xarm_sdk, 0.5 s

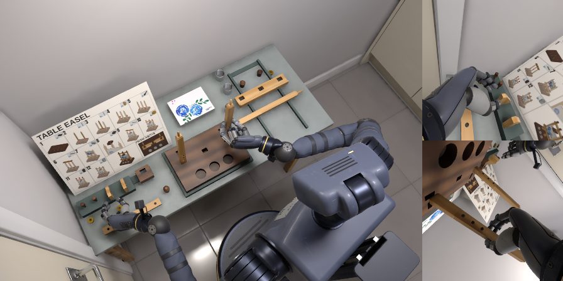R 478 -102 195, 98 -19 1, 19 98 -3, 17, tips 15 30 124, 23 62 125, 6 61 125, -10 43 56, -22 42 51. L 557 375 85, 83 -18 -53, -21 -98 0, 26, tips 15 -27 124, 24 -67 125, 6 -67 125, -10 -40 66, -21 -39 60. Base. Camera 105 339 1405, 28 -27 -92, -67 -74 1
right.set_servo_cartesian([478.3, -102.5, 195.0, -62.8, 88.3, -73.9])
right.set_gripper_position(147)
right.move_thumb(15.1, 29.8, 124.3)
right.move_index(23.2, 61.7, 124.7)
right.move_middle(5.8, 60.9, 125.0)
right.move_ring(-10.1, 43.0, 55.9)
right.move_little(-22.1, 42.0, 51.0)
left.set_servo_cartesian([557.1, 375.2, 85.2, -179.9, -58.0, -12.0])
left.set_gripper_position(228)
left.move_thumb(14.9, -26.5, 124.2)
left.move_index(23.8, -67.5, 125.2)
left.move_middle(6.0, -67.1, 125.5)
left.move_ring(-9.8, -40.0, 65.8)
left.move_little(-21.4, -39.0, 59.6)
base.move(0.0, 0.0, 0.0)

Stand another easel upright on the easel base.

right.set_servo_cartesian([478.8, -102.8, 190.8, -63.4, 88.3, -75.3])
right.set_gripper_position(19)
right.move_thumb(15.7, 50.8, 117.3)
right.move_index(22.7, 53.1, 122.3)
right.move_middle(5.3, 49.2, 119.4)
right.move_ring(-10.2, 43.2, 55.8)
right.move_little(-21.7, 42.0, 50.9)
left.set_servo_cartesian([557.0, 375.3, 85.2, -179.9, -58.0, -12.1])
left.set_gripper_position(226)
left.move_thumb(15.1, -26.7, 124.2)
left.move_index(23.8, -67.6, 125.2)
left.move_middle(6.8, -67.4, 125.2)
left.move_ring(-10.6, -40.1, 66.3)
left.move_little(-21.1, -39.0, 60.3)
